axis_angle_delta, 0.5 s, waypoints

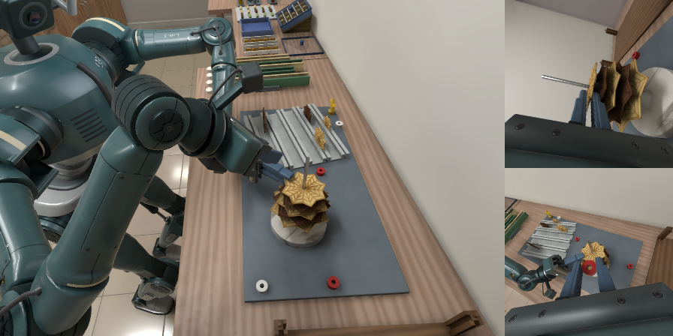R 537 -179 327, 51 51 -69, 71 -70 1, 24. L 573 -83 156, 86 -51 0, -1 0 -100, 9. Base. Camera 568 -501 635, -12 67 -73, 99 13 -4

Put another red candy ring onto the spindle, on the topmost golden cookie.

right position: 5.1 4.6 -4.2; rotation: -0.61 -0.25 -0.75 0.1; gripper: 2.0
left position: -2.8 1.7 0.0; gripper: 1.0
base: 0.0 0.0 0.0
